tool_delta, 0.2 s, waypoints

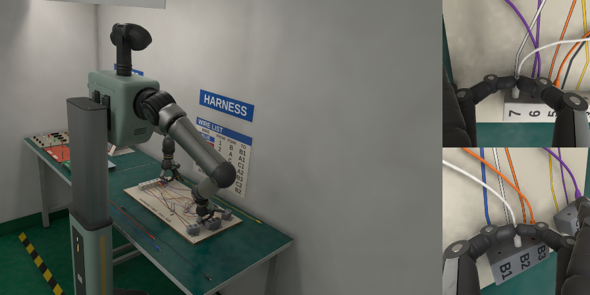R 17 944 1522, 22 87 45, 69 -46 56, 0, tips 0 -9 130, 23 78 145, 0 7 132, -23 87 141. L -238 943 1901, 5 99 -16, -70 -8 -71, 0, tips 0 10 130, 23 -93 137, 0 -7 132, -23 -87 141. Base. Camera 977, 3 34 94, 100 -9 0

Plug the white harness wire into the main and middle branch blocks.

R494500500500499500500t500509492i500511493m500486487r500506495 L494500500500499499501t500495494i500497497m500510491r500493496 B500500500
